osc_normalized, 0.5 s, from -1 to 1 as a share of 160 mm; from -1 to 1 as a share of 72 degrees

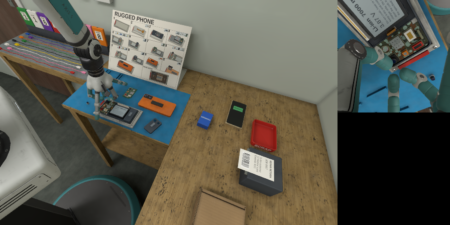R 424 189 39, -1 0 -100, -38 92 0, 17, tips 0 -16 132, 112 -36 130, 10 13 132, -10 13 133, -113 -37 129. Base. Camera 235 -355 604, 47 40 -79, 69 -72 4

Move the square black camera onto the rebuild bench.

[0.002, -0.005, -0.050, 0.002, -0.002, -0.002, 0.79, 0.000, 0.000, 0.000, 0.006, 0.001, -0.002, 0.000, 0.000, 0.000, 0.000, 0.000, 0.000, 0.000, 0.000, 0.000, 0.000, 0.000, 0.000]
